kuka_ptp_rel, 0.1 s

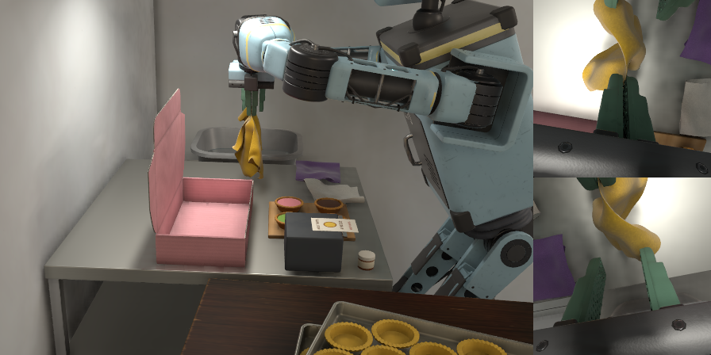R joints 101 34 -59 99 90 -102 -26, 507 -134 193, 0 25 -97, 100 -2 0, 34. L joints 121 9 -86 81 102 -83 -19, 507 -57 203, -1 -26 -97, -100 2 0, 2. Torso joints 433. Base. Camera 460 1450 580, 0 -94 -35, -100 -1 3

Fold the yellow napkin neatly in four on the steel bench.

L: GRIP(0.5)
